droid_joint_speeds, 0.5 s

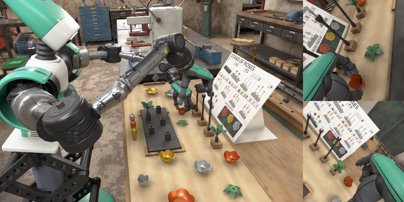R joints 115 58 -82 100 86 -74 24, 577 -205 258, 1 0 -100, 94 35 1, 72, tips 15 -12 123, 15 106 124, 6 44 75, -10 40 66, -22 39 59. L joints 94 45 -90 87 91 -48 -10, 610 122 43, 1 0 -100, -65 76 0, 31, tips 15 -24 124, 24 -70 125, 6 -69 125, -10 -40 62, -21 -39 56. Torso joints 187. Base. Camera 360 -895 598, 9 89 -44, 99 -12 -4

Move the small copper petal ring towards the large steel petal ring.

[0.00, 0.00, 0.00, 0.00, 0.00, 0.00, 0.00, 0.25, 0.000, 0.000, 0.000, 0.000, 0.000, 0.000, 0.000, 0.000, 0.000, 0.000, 0.000, 0.000, 0.000, 0.000, 0.000, 0.07, 0.14, 0.07, 0.09, 0.04, -0.12, 0.02, 0.83, 0.000, -0.002, -0.001, 0.000, 0.000, 0.000, 0.000, 0.000, 0.000, 0.000, -0.002, -0.002, 0.000, -0.002, -0.002, 0.000, 0.000, 0.000, 0.000]
